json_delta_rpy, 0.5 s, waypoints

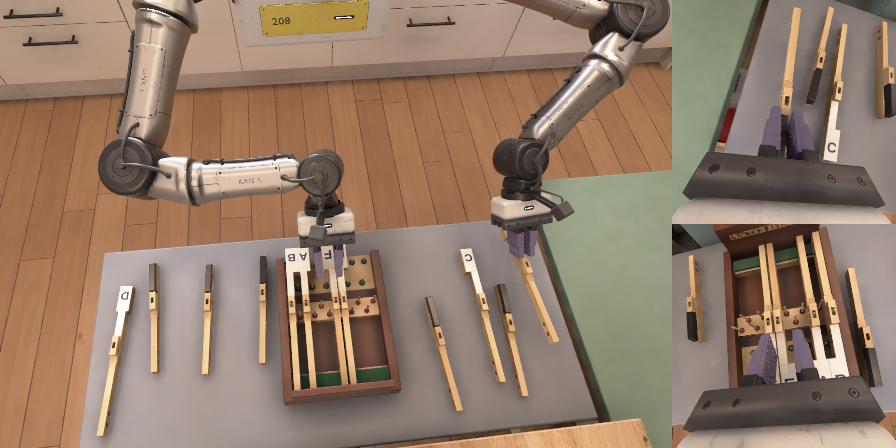R 551 -22 95, 73 -1 -69, -1 -100 0, 23. L 540 351 68, 73 5 -68, 8 -100 0, 11. Camera 867 -72 871, -46 8 -88, 12 99 3

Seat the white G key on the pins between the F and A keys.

{"right": {"position": {"x": 18.5, "y": -183.9, "z": -0.7}, "rotation": {"roll": 0.0, "pitch": 0.0, "yaw": -2.0}}, "left": {"position": {"x": 13.5, "y": -178.1, "z": 31.6}, "rotation": {"roll": -0.1, "pitch": -0.2, "yaw": -3.5}, "grip": 0.00}}
